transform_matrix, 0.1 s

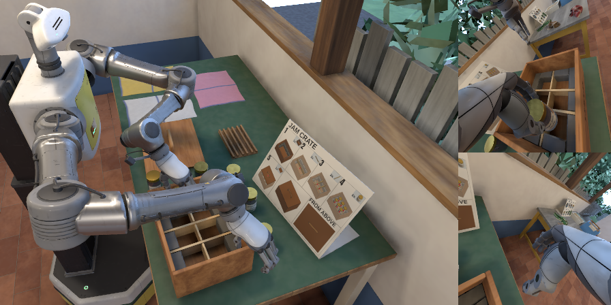R 576 -570 241, -1 0 -100, 69 -72 -1, 77, tips 11 5 134, 25 97 135, 6 97 135, -11 98 131. L 390 -296 192, 0 0 -100, -76 65 1, 50, tips 13 -17 134, 25 -81 135, 6 -85 135, -11 -78 131. Base. Camera 405 -1022 1046, 15 72 -68, 98 -19 2
right matrix: 0.722 0.691 -0.008 0.576 0.691 -0.722 0.003 -0.570 -0.004 -0.007 -1.000 0.241; gripper: 0.077; thumb: 0.011 0.005 0.134; index: 0.025 0.097 0.135; middle: 0.006 0.097 0.135; ring: -0.011 0.098 0.131
left matrix: -0.647 -0.762 -0.003 0.390 -0.762 0.647 0.004 -0.296 -0.001 0.005 -1.000 0.192; gripper: 0.050; thumb: 0.013 -0.017 0.134; index: 0.025 -0.081 0.135; middle: 0.006 -0.085 0.135; ring: -0.011 -0.078 0.131
base: 0.000 0.000 0.000

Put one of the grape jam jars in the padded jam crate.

right matrix: 0.723 0.691 -0.008 0.576 0.691 -0.723 0.003 -0.570 -0.004 -0.008 -1.000 0.241; gripper: 0.076; index: 0.025 0.096 0.135; ring: -0.011 0.097 0.131
left matrix: -0.647 -0.763 -0.004 0.390 -0.763 0.647 0.002 -0.296 0.001 0.005 -1.000 0.171; gripper: 0.035; thumb: 0.012 -0.047 0.127; index: 0.023 -0.064 0.131; middle: 0.006 -0.074 0.133; ring: -0.011 -0.075 0.131
